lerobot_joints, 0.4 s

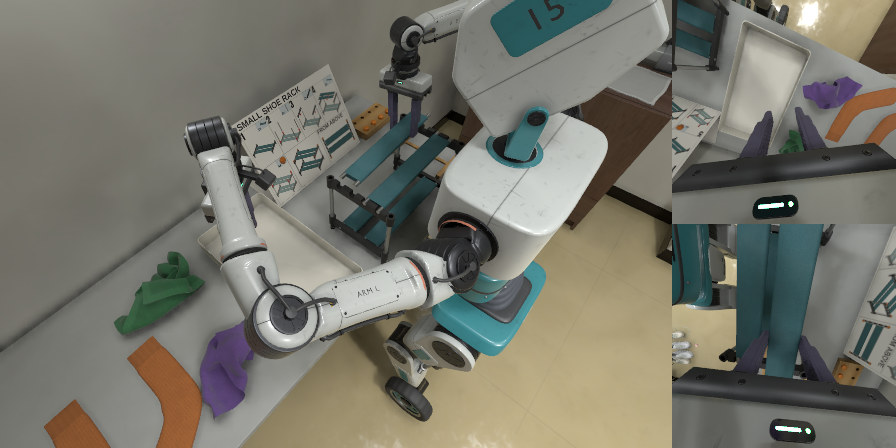R joints 129 34 -114 105 -54 86 152, 385 -145 270, -12 -1 -99, 99 1 -12, 56. L joints 134 66 -114 95 -71 105 58, 421 396 318, 0 0 -100, -50 87 0, 42. Torso joints 371. Base. Camera -21 598 960, 39 -43 -81, -76 -65 -2
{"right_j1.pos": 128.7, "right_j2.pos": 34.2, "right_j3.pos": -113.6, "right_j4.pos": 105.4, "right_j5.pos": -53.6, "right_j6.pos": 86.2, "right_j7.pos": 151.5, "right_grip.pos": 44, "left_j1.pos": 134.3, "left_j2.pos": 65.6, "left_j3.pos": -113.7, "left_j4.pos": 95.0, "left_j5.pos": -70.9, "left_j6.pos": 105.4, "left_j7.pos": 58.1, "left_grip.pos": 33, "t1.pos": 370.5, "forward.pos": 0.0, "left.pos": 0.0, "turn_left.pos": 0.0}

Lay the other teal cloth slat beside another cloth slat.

{"right_j1.pos": 127.5, "right_j2.pos": 34.2, "right_j3.pos": -114.4, "right_j4.pos": 106.7, "right_j5.pos": -54.6, "right_j6.pos": 83.9, "right_j7.pos": 152.8, "right_grip.pos": 36, "left_j1.pos": 134.4, "left_j2.pos": 65.6, "left_j3.pos": -113.7, "left_j4.pos": 95.0, "left_j5.pos": -70.8, "left_j6.pos": 105.4, "left_j7.pos": 58.1, "left_grip.pos": 33, "t1.pos": 370.5, "forward.pos": -0.1, "left.pos": 0.0, "turn_left.pos": 0.0}
